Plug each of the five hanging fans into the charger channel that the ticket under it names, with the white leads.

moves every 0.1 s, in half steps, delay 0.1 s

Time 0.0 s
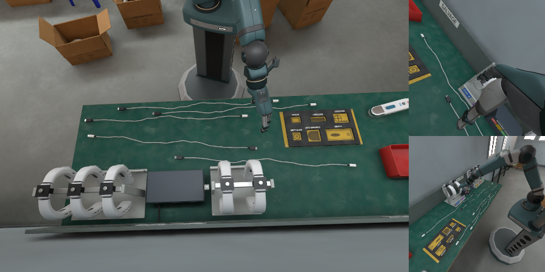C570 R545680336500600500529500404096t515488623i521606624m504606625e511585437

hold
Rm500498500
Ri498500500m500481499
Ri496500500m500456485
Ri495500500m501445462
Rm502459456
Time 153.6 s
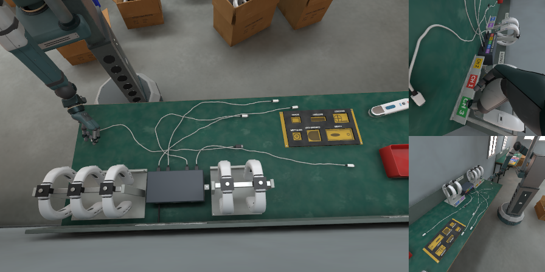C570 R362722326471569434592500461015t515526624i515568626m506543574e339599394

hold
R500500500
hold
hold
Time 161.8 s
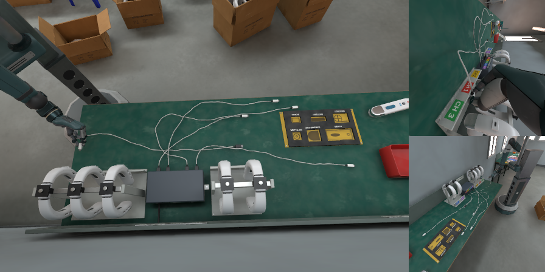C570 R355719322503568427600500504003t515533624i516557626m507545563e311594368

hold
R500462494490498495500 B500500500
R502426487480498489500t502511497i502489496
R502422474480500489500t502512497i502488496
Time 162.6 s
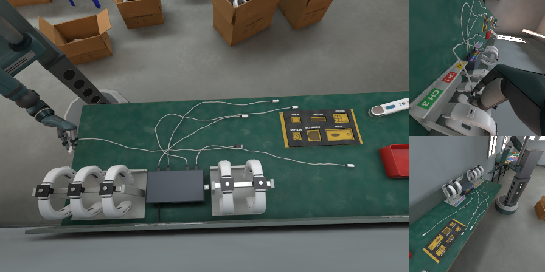C570 R356703310506556418600493502002t515534624i516556626m507545563e306587369

R501500458500506500500t502512496
R501500470500504500500
R500500479
R499500490500502500500
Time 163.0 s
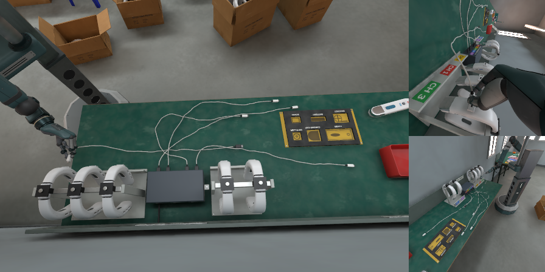C570 R356703304503556417600493499002t516534624i516556625m507545563e305589366

hold
hold
hold
hold
hold
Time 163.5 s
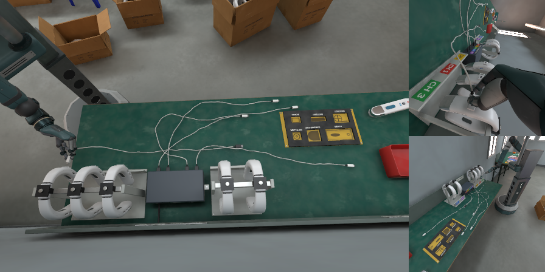C570 R356703303503556417600493499002t516534624i516556625m507545563e305589366

R501500496
R501498491503502501500
R501498489503502503500
R501498489
R500498492501500502500
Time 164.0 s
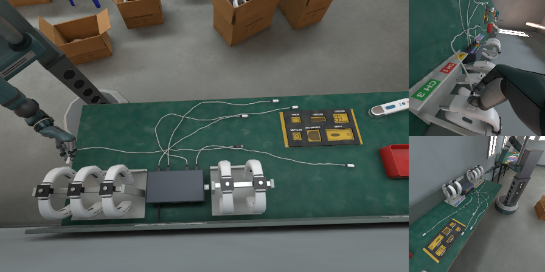C570 R356703301502557418600494498002t516534624i516556625m507545563e304589366

R500500494
R501500496
R501500496
R500498494t500513496i502487495
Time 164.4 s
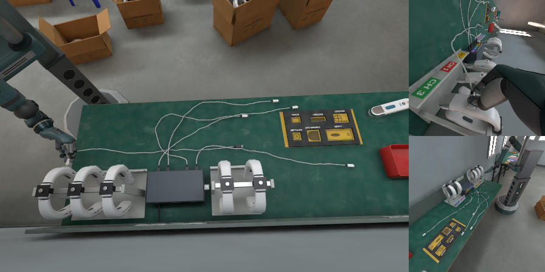C570 R356703300501558418600495498002t516534624i516556625m507545563e304589365

R500498494500500500500t500516495i503484494
Rt500518493i503482492
R501500496t501521492i504479491
Rt501523491i504477490
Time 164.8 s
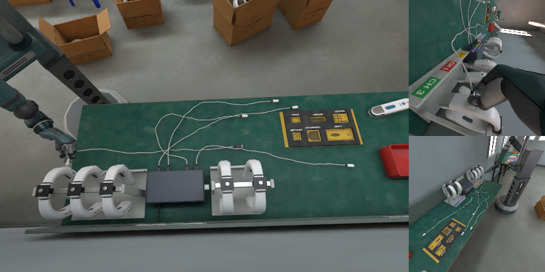C570 R356703299501558418600495498001t516534624i516556625m507545563e304589365

Rt501525490i505475488
hold
Rt501525489
hold
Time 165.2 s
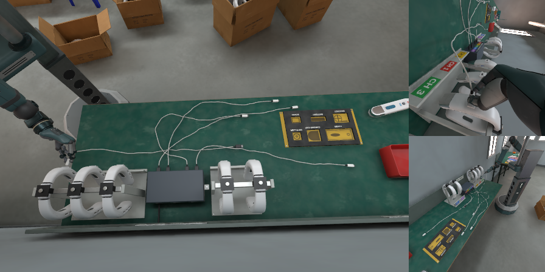C570 R356703299501558418600496498001t516535624i516556625m507545563e304589365

R502498493
R501498491496500499500
R500498494489498499500
R498498494485496498500
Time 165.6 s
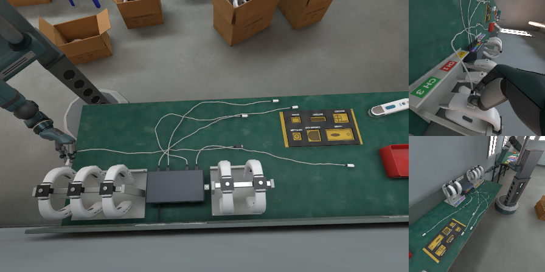C570 R356703299501557418600495498001t517535623i516556625m507545563e304589365

R498496494483496499500
R498498494483496499500
R500500494481496500500
R501502496480496498500
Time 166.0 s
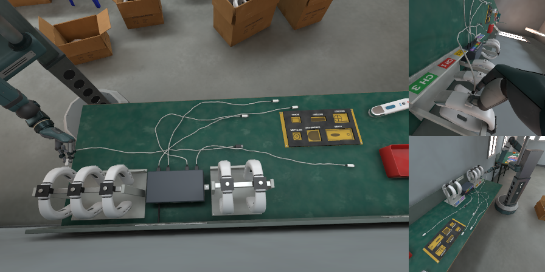C570 R356702299504547412600495502001t517535623i516556625m507545563e306592364

R499504496480496498500
R499506498479496498500
R499506498477496499500
R499504496483498499500
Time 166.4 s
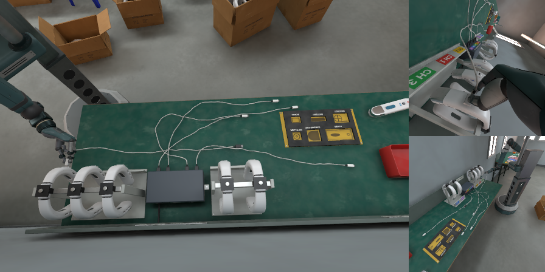C570 R356702299507533406600494506001t516535623i516556625m507545563e308598362

hold
R501500497496500499500
R501500497498500501500
hold
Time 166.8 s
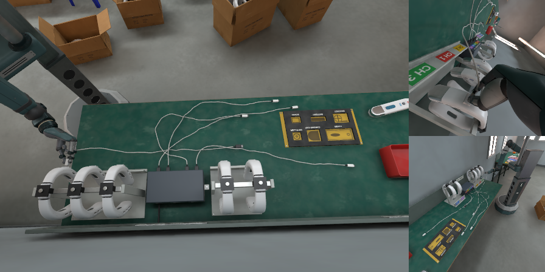C570 R355702299508527404600495507001t516535623i516556625m507545563e308599361

hold
hold
hold
hold
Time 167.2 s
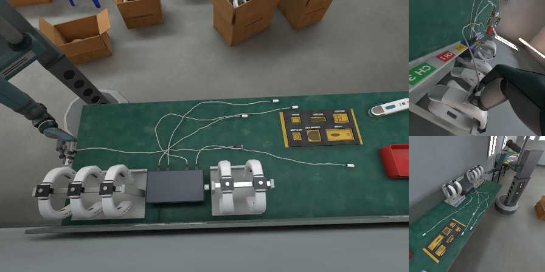C570 R355702299508528404600495507001t516535623i516556625m507545563e308599361

hold
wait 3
Rt500524490i505474487
hold
hold
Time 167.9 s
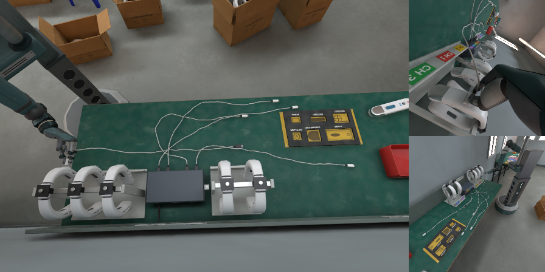C570 R355702299508528404600495507001t515535623i516556625m507545563e308599361

hold
hold
Rt505524490
hold
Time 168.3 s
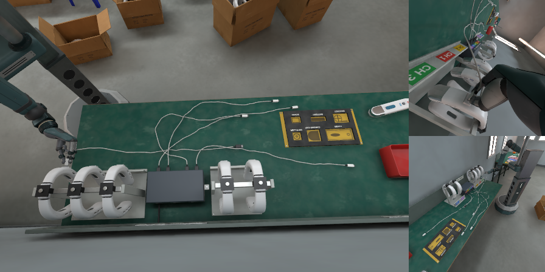C570 R355702299508528404600495507000t511536623i517556625m507545563e308599361

Rt508524491
hold
hold
hold
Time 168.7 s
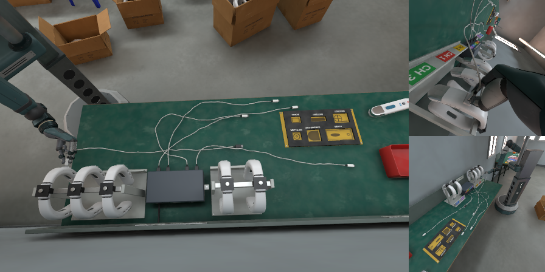C570 R355702299508528404600495507000t512535623i517556625m507545563e308599361

Rt508525490i504475488
hold
hold
hold
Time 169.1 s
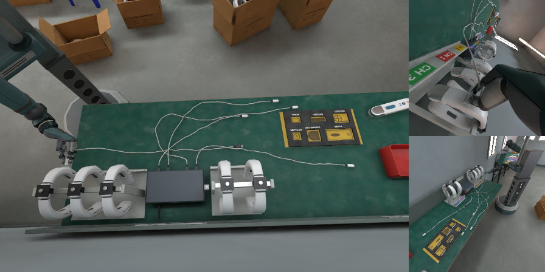C570 R355702299508528404600495507001t513534624i517556625m507545563e308599361

hold
hold
hold
hold
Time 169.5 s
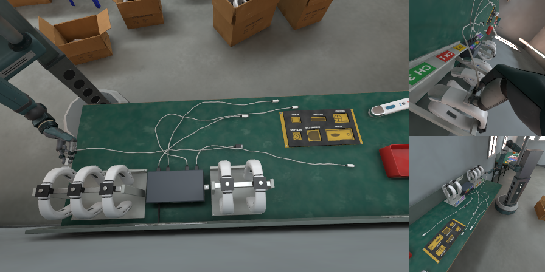C570 R355702299508528404600495507001t515534624i517556625m507545563e308599361

hold
hold
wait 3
R499502498t506530486i505472485
Rt506531485i505471484
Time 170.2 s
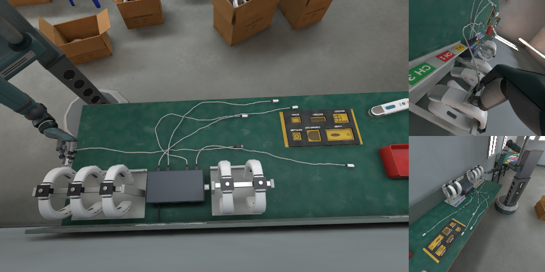C570 R355702299508528404600495507001t515534624i517556625m507545563e308599361

hold
Ri506470484
hold
R501500496t507531486
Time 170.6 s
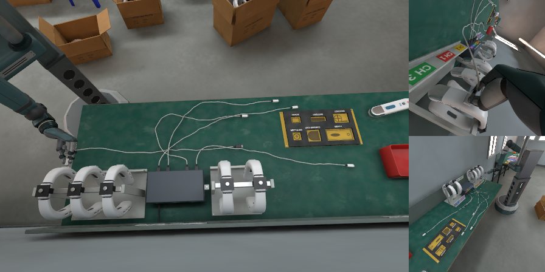C570 R355702299508528404600495507001t515535624i517556625m507545563e308600361

hold
R500502494
R500502492
R501502491
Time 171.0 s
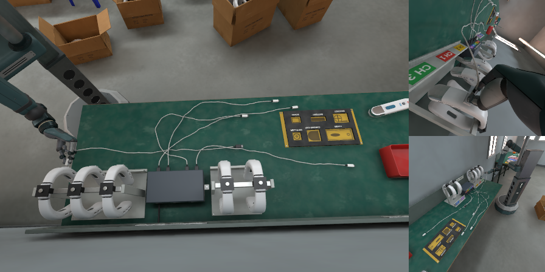C570 R355702298508527404600495507001t518535624i516556625m507545563e308600361

R501502489t502530486
R500502487500502500500
R500502485
R502502485
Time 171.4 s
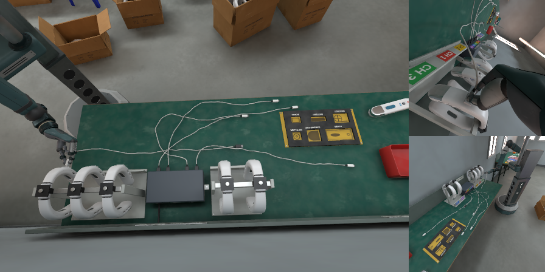C570 R355703298507527404600495506000t519535624i516556625m507545563e308600361

hold
hold
hold
hold
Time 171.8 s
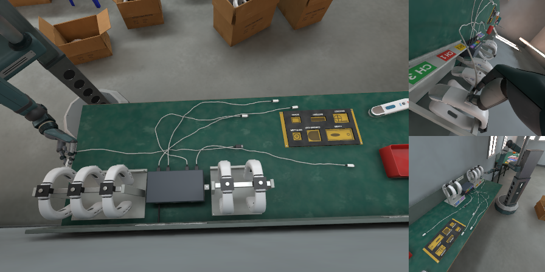C570 R355703298507528404600495506000t520536623i516556625m507545563e308600361

R501500491t499529486i506469483
R501500496499500498500
R501498497
R500498500
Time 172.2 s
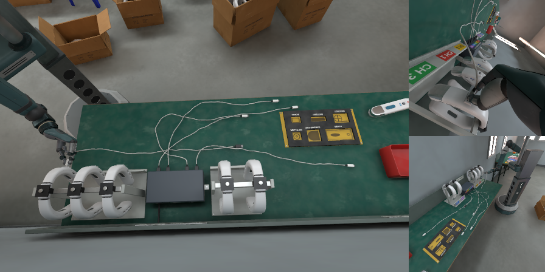C570 R355702298507527404600494506000t519536623i516557625m507545563e308600361

R500498500500500500500
hold
hold
hold
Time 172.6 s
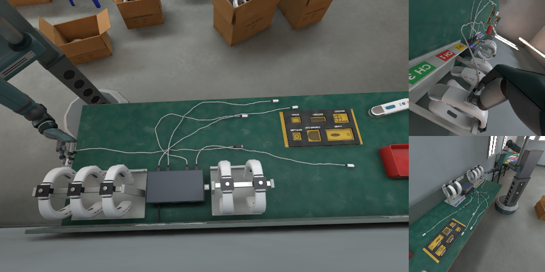C570 R355702298508527404600495506000t518536623i517556625m507545563e308600361

hold
hold
R501500502t499529487
R499500504
R499500504t499526488i506471484
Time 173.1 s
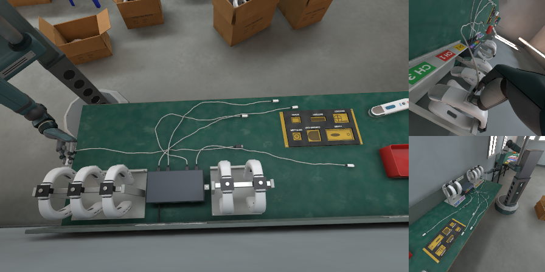C570 R355702298508528404600495506000t517535623i517556625m507545563e308600361

R501500502500500500500t499520493i504477490m500501499
Rt499512496i502484494
Rt500513496i503485494m500500499
hold
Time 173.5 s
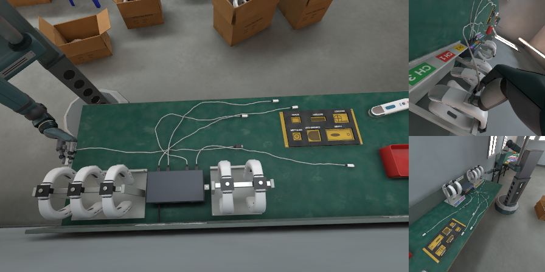C570 R355702299508528404600495507002t514534624i516556625m507546562e308600361

hold
hold
hold
hold
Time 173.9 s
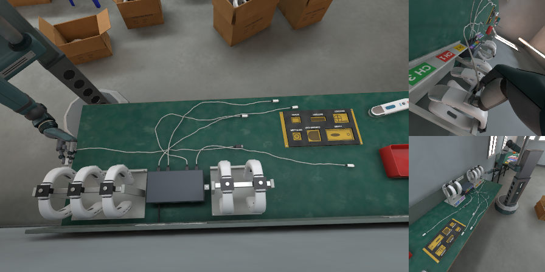C570 R355702299508528404600494507002t514533624i517555625m507545562e308600361

R502498499t502515495m500500501
hold
R501500497
R501500496
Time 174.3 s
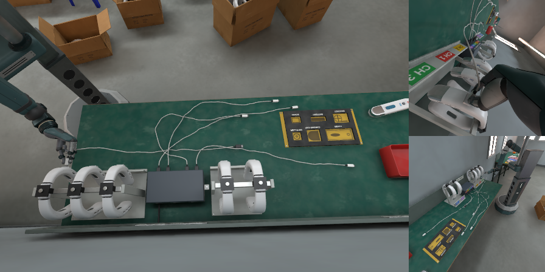C570 R356702298508528404600494507002t514533624i517556625m507545563e308600361

R503500495t503517495i502485494
Rt503520493i502481492
Rt504523491i503478490
Rt504526489i503475487
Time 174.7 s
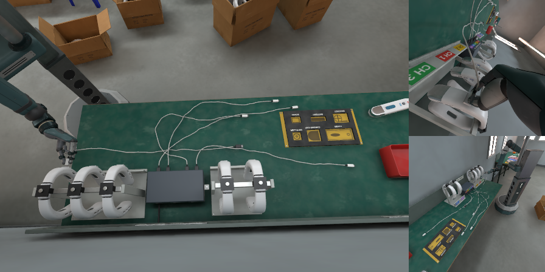C570 R356702298508528404600495507002t515534624i517556625m507545563e308600361

Rt504529488i505473486
Rt504531485i506470483
hold
hold
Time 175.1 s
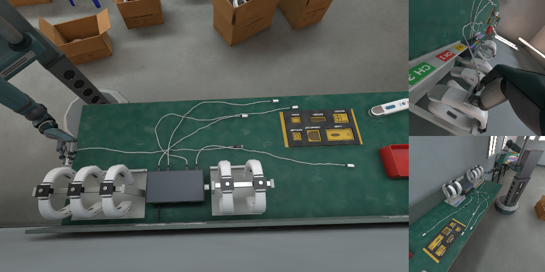C570 R356702298508528404600495507001t515535624i517556625m507545563e308600361

Rt504530486
R501500496t505531485i506469482
R500500494
R502500493
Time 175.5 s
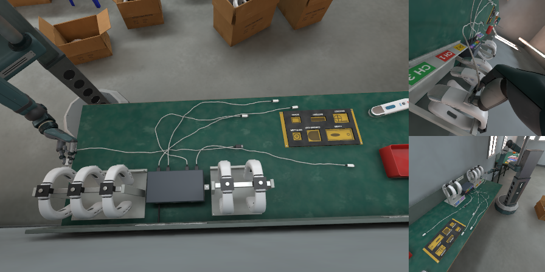C570 R356702298508528404600495506001t515535623i516556625m507545563e308600361

R501500491
R501500489
R503500489
R503500489500500500500
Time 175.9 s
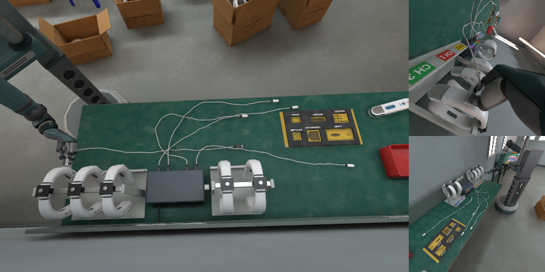C570 R356702298507528404600495506001t516535623i516556625m507545563e308600361

hold
hold
hold
R502500493t504530486i506469483
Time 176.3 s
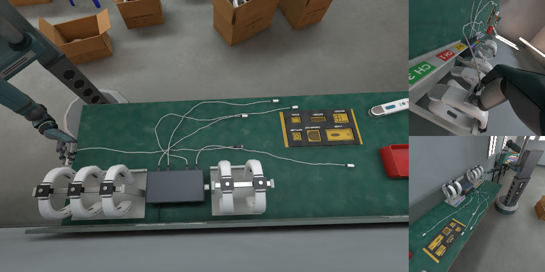C570 R356702297507528404600495506001t516535623i516556625m507545563e308600361

R503500495
R501500497t504529487i506470484
R502500499
hold
